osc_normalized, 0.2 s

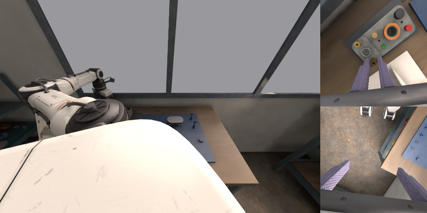R 441 5 423, 0 0 -100, 0 100 0, 128. L -39 756 101, 0 0 -100, 63 -78 0, 21. Base. Head 70 38. Camera 100 81 586, 27 74 -61, 94 -34 0

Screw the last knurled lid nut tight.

[0.000, 0.000, 0.000, 0.000, 0.000, 0.000, -1.00, 0.000, 0.000, 0.000, 0.000, 0.000, 0.000, 1.00, 0.000, 0.000, 0.000, 0.000, 0.000]
